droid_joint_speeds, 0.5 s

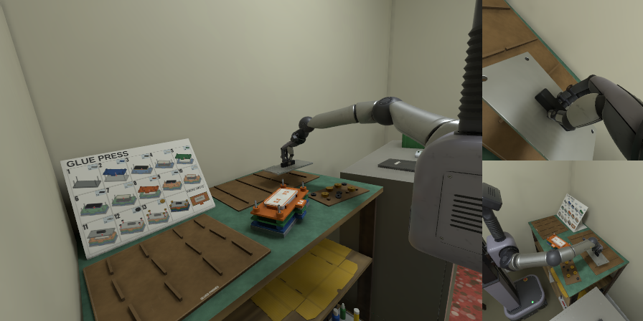R joints 118 39 45 60 -62 -42 15, 674 -270 95, 0 9 -100, 100 -3 0, 10, tips 14 26 105, 18 49 106, 4 49 105, -11 47 102. Torso joints 628. Base. Camera 25 497 366, 77 -59 -24, -62 -78 -10

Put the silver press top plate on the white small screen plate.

[0.45, 0.02, -0.09, 0.79, -0.25, 0.02, 0.48, 1.00, -0.002, -0.001, 0.001, 0.000, 0.000, 0.000, -0.001, 0.002, 0.001, 0.000, -0.002, 0.000, 0.000, 0.000, 0.000, 0.000]
